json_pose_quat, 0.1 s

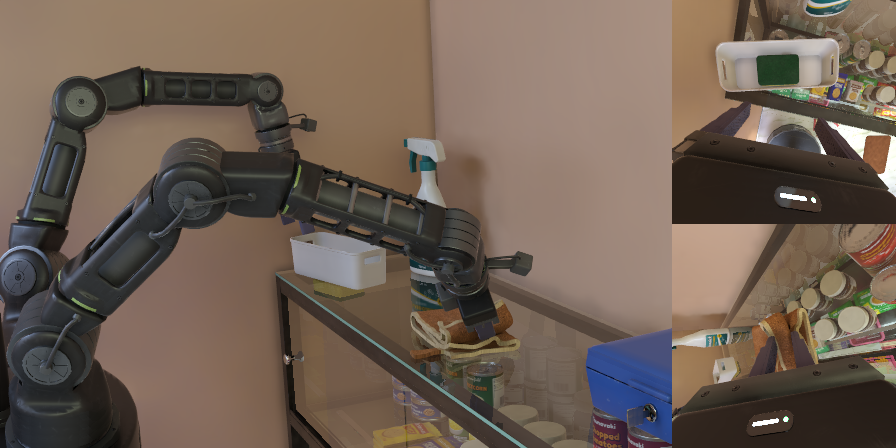R 676 -258 45, 46 61 -65, -7 -70 -71, 26. L 558 265 130, 19 0 -98, 1 -100 0, 110. Camera -9 -1569 490, 33 93 -19, 94 -34 -6
{"right": {"position": [0.676, -0.258, 0.045], "rotation": [0.366, -0.899, 0.122, -0.209], "gripper": 0.026}, "left": {"position": [0.558, 0.265, 0.130], "rotation": [0.001, 0.996, 0.003, 0.094], "gripper": 0.110}}

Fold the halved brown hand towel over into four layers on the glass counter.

{"right": {"position": [0.675, -0.262, 0.050], "rotation": [0.366, -0.899, 0.122, -0.210]}}
